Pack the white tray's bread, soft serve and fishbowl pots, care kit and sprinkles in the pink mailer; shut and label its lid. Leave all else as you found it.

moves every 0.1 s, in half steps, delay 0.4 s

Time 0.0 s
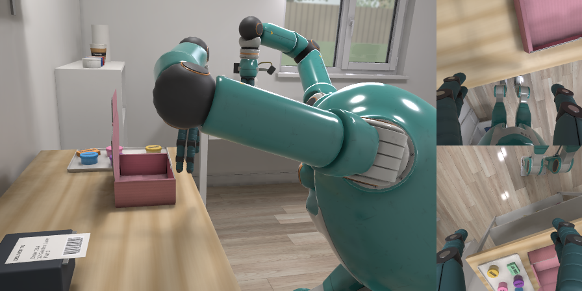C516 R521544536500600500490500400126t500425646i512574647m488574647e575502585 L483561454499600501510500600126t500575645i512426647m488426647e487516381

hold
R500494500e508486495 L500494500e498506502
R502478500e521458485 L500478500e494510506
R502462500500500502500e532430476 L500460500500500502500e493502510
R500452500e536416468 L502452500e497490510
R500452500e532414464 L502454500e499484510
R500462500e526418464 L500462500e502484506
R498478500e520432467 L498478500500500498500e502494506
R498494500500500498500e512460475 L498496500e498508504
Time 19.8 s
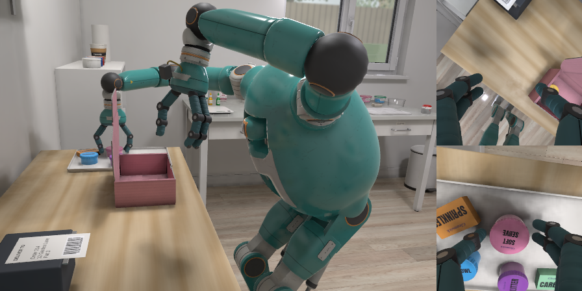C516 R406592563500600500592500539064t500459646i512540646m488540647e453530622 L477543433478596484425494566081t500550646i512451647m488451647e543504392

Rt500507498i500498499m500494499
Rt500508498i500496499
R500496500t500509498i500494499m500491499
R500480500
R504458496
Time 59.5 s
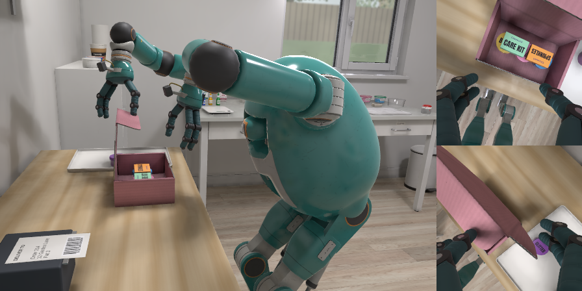C516 R425548512500594466411515542096t500441645i512555647m488555647e445517601 L473555486472596496455490589094t500556646i512445647m488445647e504506413

Rt500506500 L426464431504572502500
L422470433504570504500
L421494449502554504500e479512511
L424520471502532502500e467514520
L441536488500514502500
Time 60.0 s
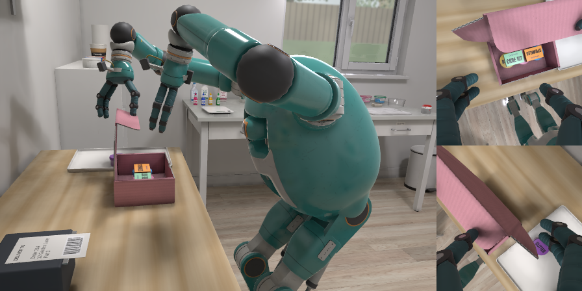C516 R425548512500594466411515542094t500443645i512555647m488555647e445517601 L461540466475595519520486597094t500556646i512445647m488445647e518511400

L462544496
Rt500504501 L480538499
L494536502
L500522502
hold
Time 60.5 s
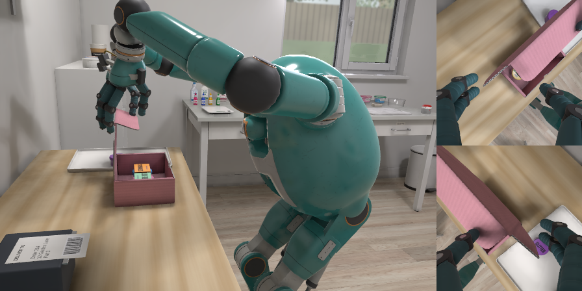C516 R425549512500594466411515542093t500445645i512555647m488555647e445517601 L442542457482594528552485584094t500556646i512445647m488445647e511516404

L500502500
Rt500503500
hold
Rt500502500 Lt500499500
R502508506502510496500t500508500i500492500m500493500 L500504504500494496500t500492500i500507500m500507500
R509516517503526488500t500511500i500488500m500489500 L501514514503484488500t500488500i500512500m500511500
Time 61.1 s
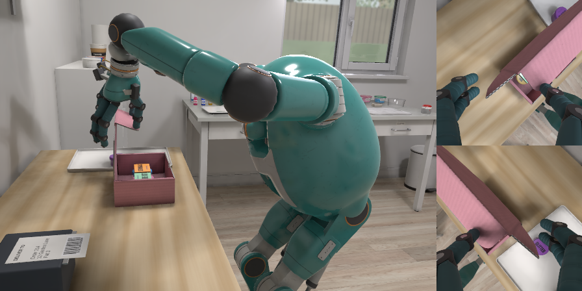C516 R425549512500594466411515542092t500445646i512555647m488555647e445517601 L441548457481594528552485584094t500557646i512445647m488445647e512518403

R515522521503536484500t500502500i500499500m500499500 L503520520505474484500t500499500i500501500m500501500
R515520519505540484500t500505500i500498500m500498500 L505518518505468484500t500497500i500501500m500501500
R513516513505540486500t500504500i500499500m500499500 L507514512503466488500t500498500i500499500m500501500
R513512509503538490500 L512510507501466490500t500495500i500503500m500504500
R514508505500538492500t500505500i500497500m500496500 L514508505504462492500t500496500i500504500m500506500
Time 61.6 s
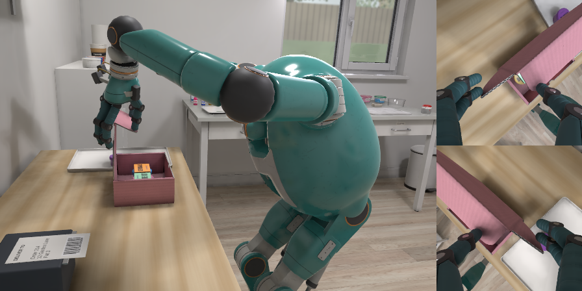C516 R427551515501594467420520556079t500451645i512547647m488548647e446517603 L441550459485595528541480589080t500549645i512453647m488452647e510518404

R518504499495542490500t500507500i500496500m500495500 L515504511510458493500t500495500i500505500
R523500491491540487500t500508500i500495500m500494500 L515500517514460493500t500494500i500505500m500506500
R521496487489532487500t500507500i500495500m500493500 L513496521516468495500t500494500i500505500m500506500
R519494481489526489500t500508500i500493500m500491500 L509494525516474497500t500494500i500505500m500508500
R519492477489524491500t500505500 L506492528514478497500t500493500i500507500m500511500
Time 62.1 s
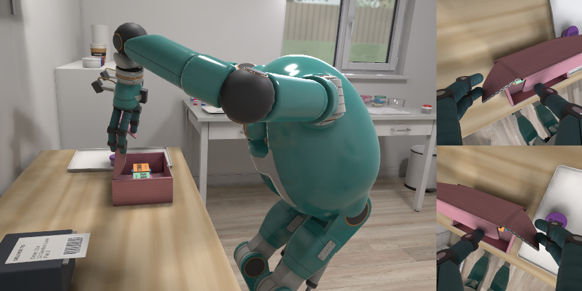C516 R431554517499595467448527581075t500454645i512546647m488547647e447517607 L445553462484595528507473596076t500546645i512454647m488453647e512519403

R518490475489520491500e500494498 L504490530512482499500t500496500i500505500m500510500
R514488475488514493500i500497500m500493499 L502488530510488499500
R505486480485514491500i500498500 L499490524t500499500i500502500m500507500
R493484492477522485500t500499500i500498500m500496500 L495494514500498500500
R484484503473530478500m500498500 L496498506496498500500t500501500
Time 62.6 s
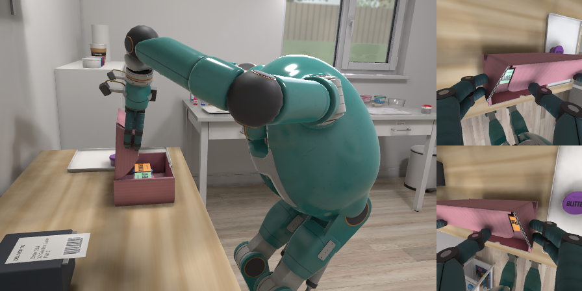C516 R437552512499591458473540587059t500464645i512538647m488543647e448517608 L447551469479591536483460590060t500537645i512462647m488457647e514519401

R481488509477538477500t500491500i500503499m500504500 Li500502499m500502499
R481494509483544477500t500492500i500504500m500504500
R488498505493530486500m500504500 Lt500501500m500501500
hold
Li500501500
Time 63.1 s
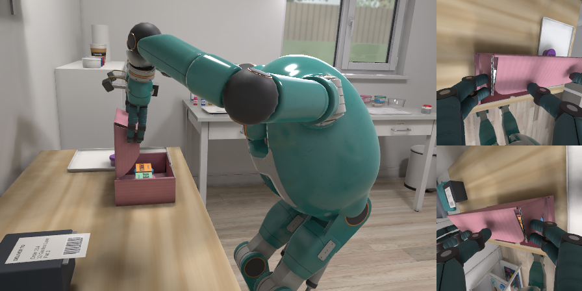C516 R435548510500581441501559581061t500462645i512539647m488541647e450519615 L446549472478590537480459589058t500537645i512461647m488462647e512519403

R500500500500500500500m500499500 L500500500500500500500
Rm500498500
hold
Rm500497500
hold
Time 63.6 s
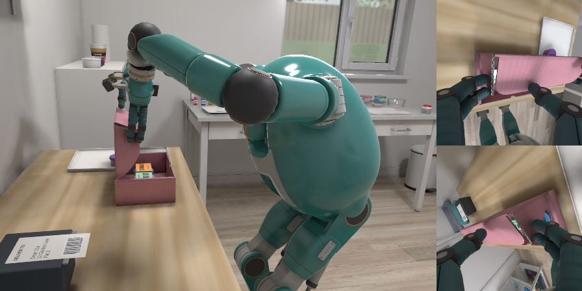C516 R433547510497579439516560578071t500456645i512543647m488546647e451519617 L446549472478590537480459589060t500538645i512461646m488461647e512519403

Rm500496500
R496500500498508496500
R490500501495520490500m500495500 L498504502
R486500503501532484500 L498504502502500500500
R482504503513540481500
R484508495527534486500m500495500
R491512489539516492500 L500502500
